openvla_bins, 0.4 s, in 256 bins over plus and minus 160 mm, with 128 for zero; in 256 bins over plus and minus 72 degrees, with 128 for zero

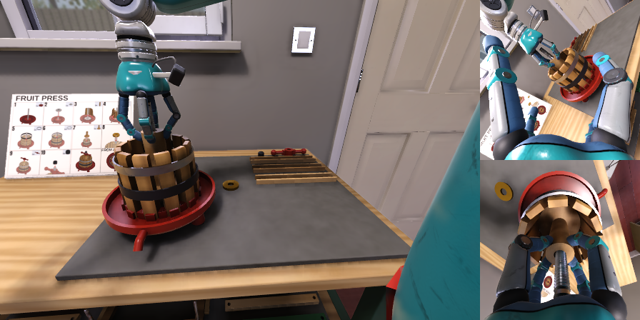R -173 -52 361, -1 92 40, -96 9 -25, 32, tips 0 -22 122, 22 0 122, 0 23 123, -23 0 122. L -281 7 182, 59 -21 78, 80 32 -51, 120, tips 0 67 123, 93 0 112, 0 -66 123, -93 0 112. Base. Head -46 24. Camera 297, 0 -91 -41

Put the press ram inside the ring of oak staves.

128 128 129 129 128 128 70 128 106 140 158 128 147 128 160 149 97 128 147 128 128 128 128 128 128 242 128 128 128 128 128 128 128 128 128 128 128 128 128 128 128 128 128
